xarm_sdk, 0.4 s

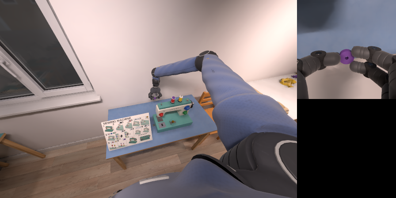R 895 -390 911, 4 -1 -100, 30 95 0, 17, tips 0 -22 158, 15 18 160, -15 17 160. Base. Head -20 45. Camera 136 -36 1744, 66 -24 -71, -34 -94 0
arm.set_servo_cartesian([895.4, -390.3, 910.5, 180.0, 2.5, 162.6])
arm.set_gripper_position(94)
arm.move_thumb(0.0, -22.1, 158.3)
arm.move_index(15.2, 17.6, 159.6)
arm.move_middle(-15.2, 16.9, 160.1)
base.move(0.0, 0.0, 0.0)
head.move(-20.0, 44.9)

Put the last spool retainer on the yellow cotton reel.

arm.set_servo_cartesian([839.1, -427.9, 1015.9, 179.8, 1.7, 159.4])
arm.set_gripper_position(13)
arm.move_thumb(0.0, -18.1, 156.0)
arm.move_index(15.2, 14.5, 157.8)
arm.move_middle(-15.2, 11.4, 157.1)
base.move(0.0, -0.1, 0.0)
